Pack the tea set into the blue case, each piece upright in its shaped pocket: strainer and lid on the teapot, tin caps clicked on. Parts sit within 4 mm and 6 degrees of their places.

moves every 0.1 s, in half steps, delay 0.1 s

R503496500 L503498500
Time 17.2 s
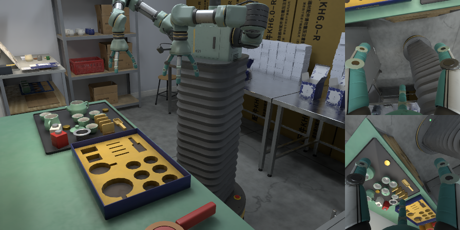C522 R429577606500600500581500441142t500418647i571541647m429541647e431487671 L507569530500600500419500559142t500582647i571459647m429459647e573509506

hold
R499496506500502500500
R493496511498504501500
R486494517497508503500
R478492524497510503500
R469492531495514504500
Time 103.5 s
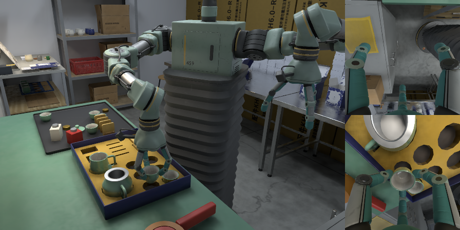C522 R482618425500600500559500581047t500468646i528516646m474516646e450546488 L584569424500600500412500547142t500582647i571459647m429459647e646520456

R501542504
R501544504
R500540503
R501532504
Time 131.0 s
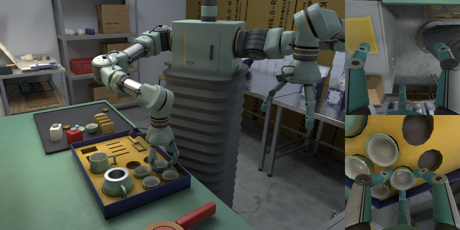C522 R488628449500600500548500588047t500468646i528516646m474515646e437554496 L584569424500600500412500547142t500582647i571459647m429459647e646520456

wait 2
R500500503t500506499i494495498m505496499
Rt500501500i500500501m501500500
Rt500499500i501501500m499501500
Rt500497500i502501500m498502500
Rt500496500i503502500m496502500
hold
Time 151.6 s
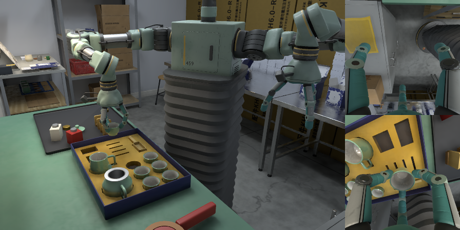C522 R442607483500600500533499594047t500469646i527516646m472516646e400537542 L584569424500600500412500547142t500582647i571459647m429459647e646521456

R592502385498536501500
R588514390497534500500
R582534398499532498500
R565548422499526498500i487492495m514494495
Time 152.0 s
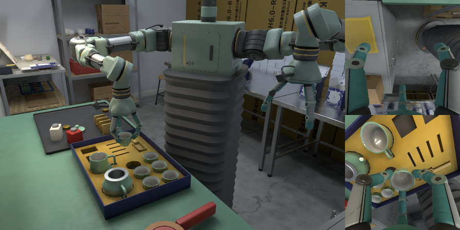C522 R457609464500600500551500586047t500469646i527516646m472516646e411540520 L584569424500600500412500547142t500582647i571459647m429459647e646521456

R540556454
R516546482
R503528497
hold
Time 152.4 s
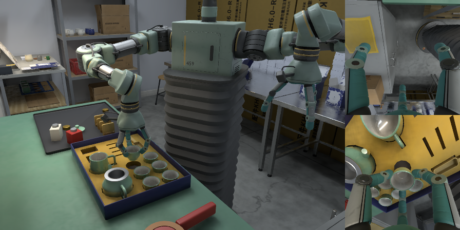C522 R464617455500600501559499581047t500469646i528515646m472516646e419547510 L584569424500600500412500547142t500582647i571459647m429459647e646520456

hold
R500498503498500501500
hold
hold
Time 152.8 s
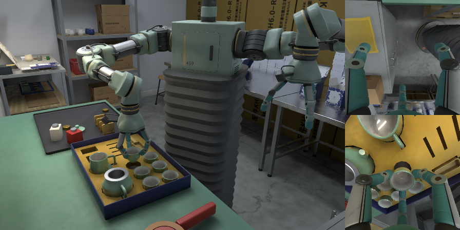C522 R464618456500600500559500581047t500469646i528515646m472516646e419548510 L584569424500600500412500547142t500582647i571459647m429459647e646520456

R500512503
R500526503
R500540503
R500544503
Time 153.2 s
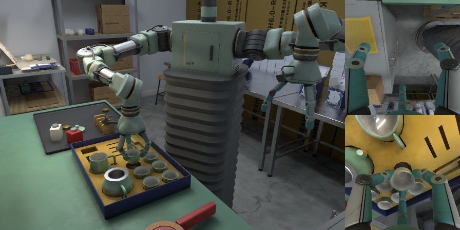C522 R464621455500600500559500581047t500469646i528515646m472516646e420549510 L584569424500600500412500547142t500582647i571459647m429459647e646520456

R500542503i486494496
R501534504
R501520504
R500508503
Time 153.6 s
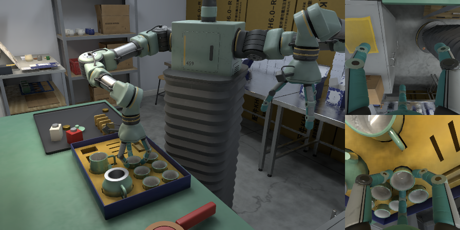C522 R464628455500600500559500581047t500469646i528516646m472516646e421554510 L584569424500600500412500547142t500582647i571459647m429459647e646520456

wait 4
Rt500505499i493496498m507497498
Rt500499500i499500500m500500501
Rt500498500i501501500m499501500
Rt500497500i502501500m498501500
Rt500497500i503502500m497502500
Rt500497500i503502500m497502500
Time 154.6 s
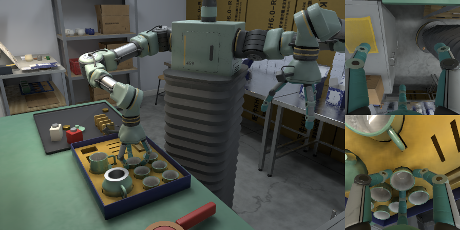C522 R464629455500600500559500581052t500466646i530517647m470517646e421554510 L584569424500600500412500547142t500582647i571459647m429459647e646520456

Rt500497500i503502500
Rm498501500
Rt500498500
hold
R500484503
R500458503
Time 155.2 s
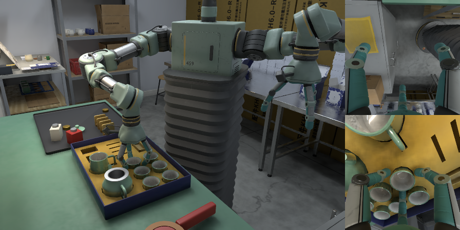C522 R464629455500600500559500581060t500462646i533519647m467519646e421554510 L584569424500600500412500547142t500582647i571459647m429459647e646520456

R490432513
R472414531500502500500
R449420555500504500500
R427440581500506500500
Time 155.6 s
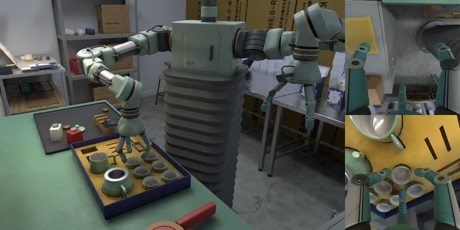C522 R463620457500600500559501581060t500462646i533519647m467519646e419549511 L584569424500600500412500547142t500582647i571459647m429459647e646520456

R414464600500506500500
R410484611502506499500
R411494615502506499500
R414500618502506499500
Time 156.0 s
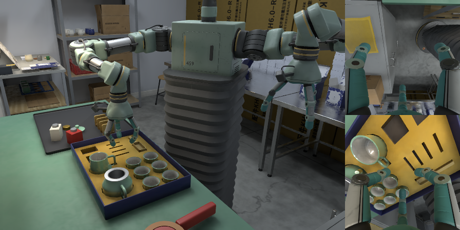C522 R450613471500600499562501579060t500462646i533519647m467519646e407543526 L584569424500600500412500547142t500582647i571459647m429459647e646520456

R418502620500506500500
R420502623500508500500
R423502624
R426502627501506502500
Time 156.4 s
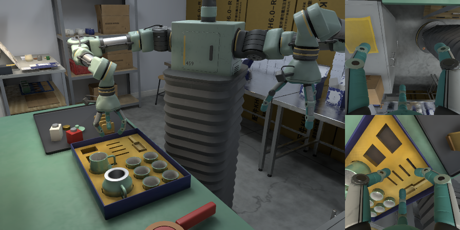C522 R436613490500600499565500576060t500462646i533519647m467519646e398543549 L584569424500600500412500547142t500582647i571459647m429459647e646521456

R431502630503506500500
R435504632502508499500
R442504634500508500500
R446502636500508500500
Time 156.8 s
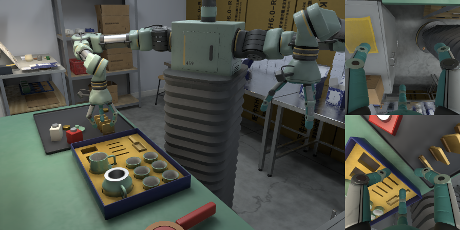C522 R424614510500600500567500574060t500462646i533519647m467519646e395541573 L584569424500600500412500547142t500582647i571459647m429459647e646521456

R450502637
R453502638500506500500
R457502640501506502500
R462502638501508502500
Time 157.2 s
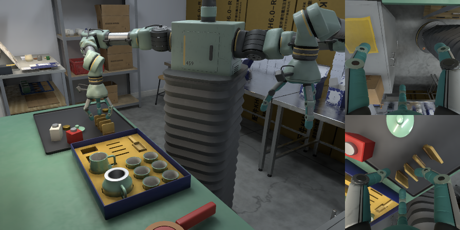C522 R415615532500600499570500571060t500462646i533519647m467519646e399539599 L584569424500600500412500547142t500582647i571459647m429459647e646520456

R466502640500508500500
R470502642500508500500
R474502644500506500500e588476622
R480502644501506502500
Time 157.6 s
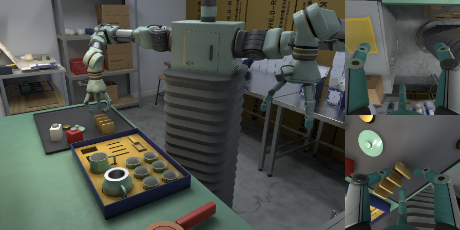C522 R409616555500600499573500568060t500462646i533519647m467519646e411534622 L584569424500600500412500547142t500582647i571459647m429459647e646520456

R485504645500506500500
R490508644500508500500
R493518641e594478575
R495528634501506502500e585486562
